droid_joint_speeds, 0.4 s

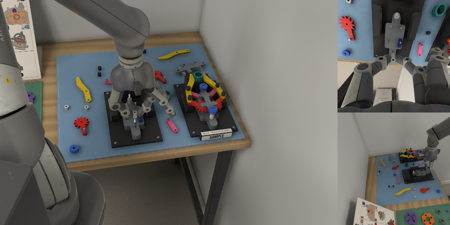R joints -43 33 -64 129 31 49 1, 463 -99 899, 2 -4 -100, 42 -91 5, 8, tips 0 -18 175, 30 103 173, 0 13 178, -30 99 175. Torso joints 734. Base. Camera -275 -259 1658, 70 6 -71, 14 -99 5

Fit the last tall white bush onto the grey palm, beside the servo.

[0.05, 0.06, 0.08, 0.00, 0.08, -0.06, -0.02, 1.00, 0.000, 0.000, 0.000, 0.000, 0.000, 0.000, 0.000, 0.000, 0.000, 0.000, 0.000, 0.000, 0.000, 0.000, 0.000, 0.000]
